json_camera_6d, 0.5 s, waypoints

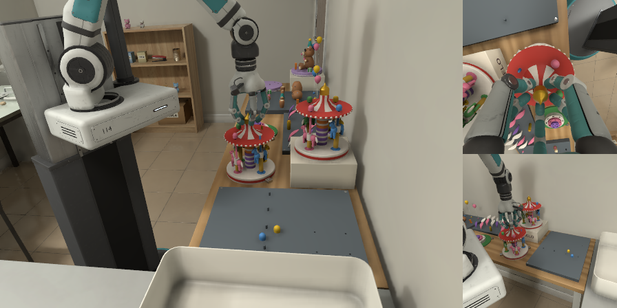R 53 -109 987, 7 89 46, -25 -43 87, 35, tips 0 -25 147, 24 -8 147, 15 21 146, -15 21 146, -25 -8 147. Base. Camera 533, -7 -88 -46
{"arm": {"position": [0.053, -0.109, 0.987], "rotation": [-0.964, 0.181, -0.193, -0.254, -0.428, 0.867], "gripper": 0.035, "thumb": [0.000, -0.025, 0.147], "index": [0.024, -0.008, 0.147], "middle": [0.015, 0.021, 0.146], "ring": [-0.015, 0.021, 0.146], "little": [-0.025, -0.008, 0.147]}, "base": [0.000, 0.000, 0.000]}

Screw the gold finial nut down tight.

{"arm": {"position": [0.053, -0.109, 0.988], "rotation": [-0.260, 0.463, -0.847, -0.963, -0.059, 0.264], "gripper": 0.021, "thumb": [0.000, -0.016, 0.147], "index": [0.016, -0.005, 0.147], "middle": [0.010, 0.015, 0.147], "ring": [-0.011, 0.014, 0.147], "little": [-0.015, -0.005, 0.147]}, "base": [0.000, 0.000, 0.000]}
